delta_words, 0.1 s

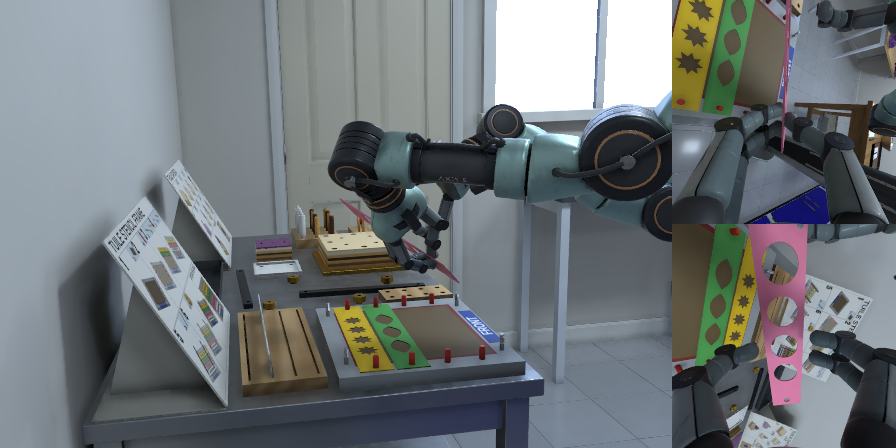R 114 218 1090, -73 64 -24, -49 -74 -46, 50, tips 0 -34 132, 12 33 132, -12 33 132. L 133 248 967, 45 71 54, 73 -64 24, 0, tips 0 6 145, 12 -7 146, -12 -6 146. Base. Camera 450, -1 20 98, 100 3 0

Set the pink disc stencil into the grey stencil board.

R right 1 up 1 near 2 tipaway 0 open 1t500500500i500500500m500500500 L near 1 tipaway 0 open 1t500480488i500517491m500517491
